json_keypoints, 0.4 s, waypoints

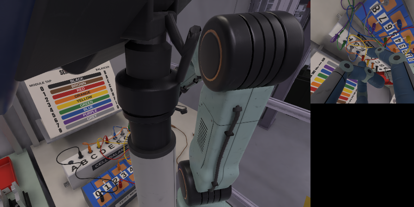R 289 -105 268, 38 12 -92, -30 95 -1, 29, tips 0 29 103, 17 9 146, -17 9 147. Base. Camera -131 301 742, 60 -59 -54, -69 -73 3
{"arm": {"points": [242.6, -118.7, 378.2, 296.0, -128.1, 268.4, 281.2, -81.8, 268.0], "thumb": [0.0, 28.5, 102.7], "index": [16.7, 9.4, 146.4], "middle": [-17.0, 9.3, 146.6]}, "base": [0.0, 0.0, 0.000]}

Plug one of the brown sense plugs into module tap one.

{"arm": {"points": [191.0, -229.0, 330.0, 260.7, -258.4, 233.8, 234.4, -221.9, 215.8], "thumb": [0.0, 28.6, 102.7], "index": [16.4, 9.3, 145.9], "middle": [-16.9, 9.2, 146.1]}, "base": [0.1, -0.3, 0.000]}
